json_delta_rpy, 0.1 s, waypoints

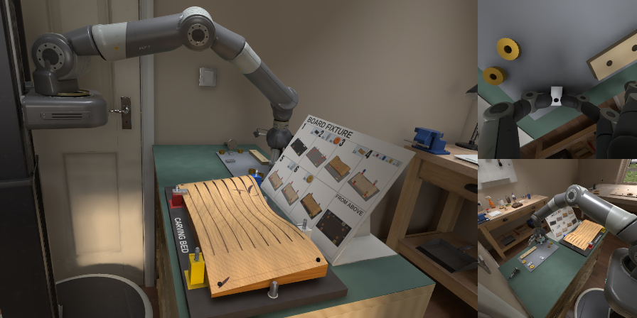R 760 -148 19, 5 5 -100, 74 67 7, 13, tips 0 -21 157, 30 121 160, 0 15 159, -30 121 160. Base. Camera 71 -995 407, 49 81 -32, 87 -49 9

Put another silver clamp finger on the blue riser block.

{"arm": {"position": {"x": 0.1, "y": 0.0, "z": 6.9}, "grip": 0.00, "thumb": {"thumb_x": 0.0, "thumb_y": 2.3, "thumb_z": -0.6}, "index": {"index_x": 0.0, "index_y": -10.4, "index_z": 8.0}, "middle": {"middle_x": 0.0, "middle_y": -3.5, "middle_z": -1.8}, "ring": {"ring_x": 0.0, "ring_y": -10.2, "ring_z": 8.0}}, "base": {"forward": 0.1, "left": 0.0, "turn_left": 0.0}}
